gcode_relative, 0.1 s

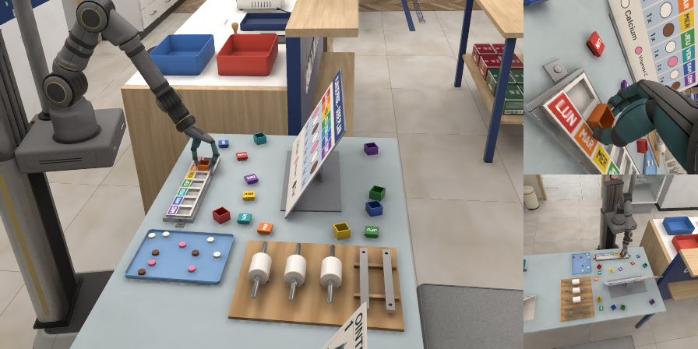R 456 -127 874, -9 -36 -93, 98 -22 0, 29, tips 13 18 104, 18 60 105, 3 60 105. Base. Camera 570 -1571 1682, 3 86 -51, 100 -7 -5

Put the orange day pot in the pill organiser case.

G91 G1 X0.0 Y0.0 Z0.0 A0.0 B0.0 C0.0 S14.0
